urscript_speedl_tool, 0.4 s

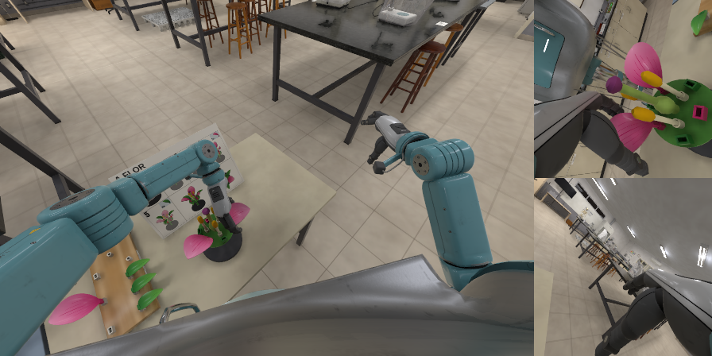R 294 392 425, -2 88 47, -5 -47 88, 96, tips 15 -12 123, 21 106 124, 4 106 125. L -108 581 280, 32 95 5, -24 3 97, 90, tips 15 6 124, 21 -100 125, 4 -99 125. Base. Head -13 53. Camera 1538, 0 80 60, 100 0 0

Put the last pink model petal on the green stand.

speedl(in_tool([0.000, 0.000, 0.000, 0.00, 0.00, 0.00]), a=5) # right
rq_move(0) # right
set_thumb([0.000, 0.000, 0.000]) # right
set_index([0.000, 0.000, 0.000]) # right
set_middle([0.000, 0.000, 0.000]) # right
speedl(in_tool([-0.071, -0.019, -0.104, 0.00, 0.00, 0.00]), a=5) # left
rq_move(15) # left
set_thumb([0.000, 0.000, 0.000]) # left
set_index([0.000, 0.000, 0.000]) # left
set_middle([0.000, 0.000, 0.000]) # left
set_base([0.000, 0.000, 0.000])
set_head([0.00, 0.00])
